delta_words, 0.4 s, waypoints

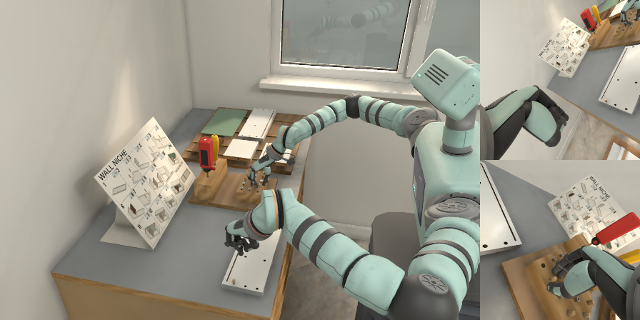R 57 831 1185, 0 100 0, -100 0 -9, 15, tips 13 25 105, 20 52 106, 5 53 105. L -9 648 653, 0 100 0, 82 0 -57, 0, tips 18 -37 68, 14 -41 105, 5 -36 62. Base. Camera 912, -1 52 85, 100 2 0

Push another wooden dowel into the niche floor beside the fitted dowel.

R down 2 tipaway 0 close 12t500506500i500495500m500495500 L right 0 tipaway 0t500499500i500500501m500500501 B500500500
